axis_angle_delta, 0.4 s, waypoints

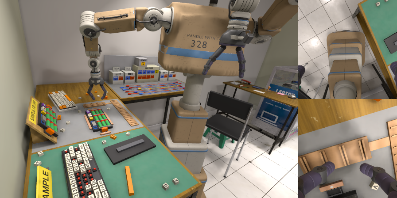R -164 -574 56, -4 6 -100, -11 99 7, 38, tips 0 -27 146, 0 27 146. L 283 -27 380, 0 0 -100, 0 -100 0, 126, tips 0 75 146, 0 -74 147. Base. Camera 827 -379 482, -91 14 -38, 10 99 11

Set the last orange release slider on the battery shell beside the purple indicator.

right position: -12.3 3.2 -0.4; rotation: -0.25 -0.09 -0.96 16.9; gripper: 3.7; index: 0.0 0.0 0.0
left position: -0.2 0.1 0.0; rotation: -0.44 -0.90 0.02 0.1
base: 0.0 0.0 0.0
